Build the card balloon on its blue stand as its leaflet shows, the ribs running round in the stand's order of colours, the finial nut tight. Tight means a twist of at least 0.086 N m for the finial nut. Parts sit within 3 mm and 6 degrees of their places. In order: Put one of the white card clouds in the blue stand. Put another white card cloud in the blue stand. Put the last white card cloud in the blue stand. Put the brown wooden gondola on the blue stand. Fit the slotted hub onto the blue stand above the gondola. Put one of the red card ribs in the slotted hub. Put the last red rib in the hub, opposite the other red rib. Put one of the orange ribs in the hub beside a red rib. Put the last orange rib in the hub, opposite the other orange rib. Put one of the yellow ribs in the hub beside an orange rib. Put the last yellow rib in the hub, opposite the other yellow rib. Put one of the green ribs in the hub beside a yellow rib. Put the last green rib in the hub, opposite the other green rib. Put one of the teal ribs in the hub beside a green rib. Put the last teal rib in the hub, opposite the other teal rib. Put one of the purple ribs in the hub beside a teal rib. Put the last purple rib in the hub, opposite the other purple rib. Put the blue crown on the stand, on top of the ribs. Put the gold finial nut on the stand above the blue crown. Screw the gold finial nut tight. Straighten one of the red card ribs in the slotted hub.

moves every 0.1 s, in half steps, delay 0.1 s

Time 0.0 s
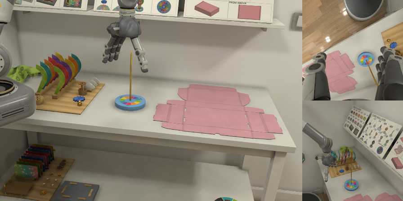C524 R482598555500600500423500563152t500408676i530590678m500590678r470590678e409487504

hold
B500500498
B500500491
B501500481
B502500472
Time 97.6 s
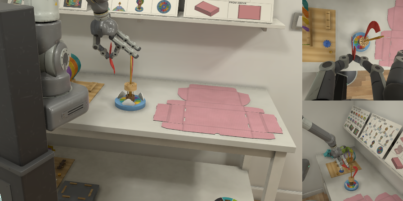C524 R462604593514595527598492480000t500490674i530626656m500510675r470627655e427481498

R549520476496522498500
R536518487498516497500
R525516494499512498500
R515514498
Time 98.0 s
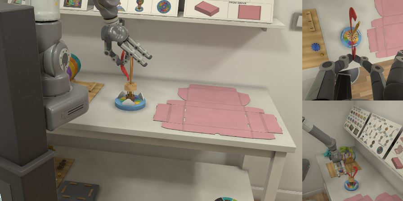C524 R474609588519596523592491462000t500490674i530625656m500510675r470627655e428482501

R508512502499502498500
hold
hold
R500500500
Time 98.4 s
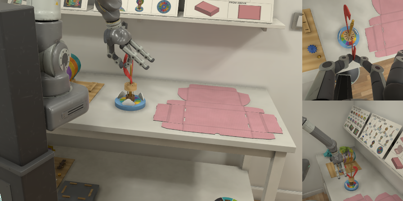C524 R476611588520596521591490459000t500490674i530625656m500510675r470627655e429482504

hold
hold
R502502499502498503500
R505504497504496507500
R505506497
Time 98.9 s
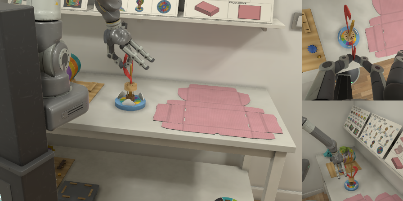C524 R476611588519596522591491460000t500490674i530626656m500510675r470627655e429482504

R502510499
R500510500501500502500
R499506498
R500502496
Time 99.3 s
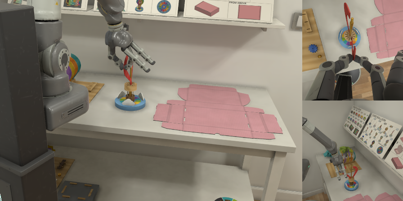C524 R477613587516596524592494461000t500490674i530626656m500510675r470627655e430482505

R497500495498500501500
R497500495
R497500495
R497502492498500501500
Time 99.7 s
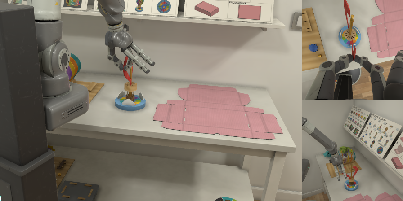C524 R476614586516596523592495461000t500490674i530626656m500510675r470627655e430482505

R500500493496496500500
R512498500492482503500
R524496504488468503500
R529494505486460504500
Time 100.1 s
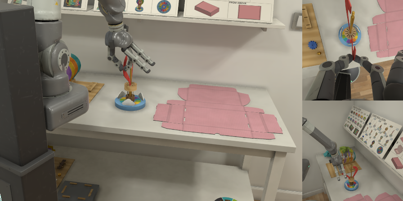C524 R477614585514597521594494466000t500490674i530626656m500510675r470627655e431482506

R525494510483462503500
R516492521478478502500
R506492532472492501500
R503496531475500502500e503520564
